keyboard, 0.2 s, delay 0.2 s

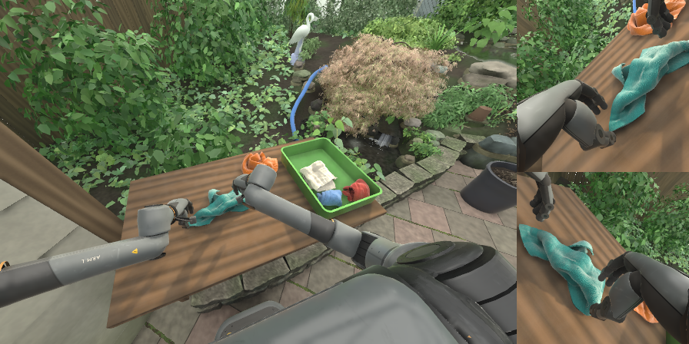R -64 597 416, 0 100 -1, -62 1 78, 45, tips 17 16 124, 26 78 125, 6 78 124, -15 78 121. L -273 612 322, 0 100 -1, 16 -1 -99, 45, tips 16 -16 124, 26 -77 125, 6 -78 125, -15 -78 121. Base. Camera 680, 0 73 68, 100 0 0

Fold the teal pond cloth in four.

R> d1 r1 w5 q1 z10 L> d1 r1 w2 q1 z10
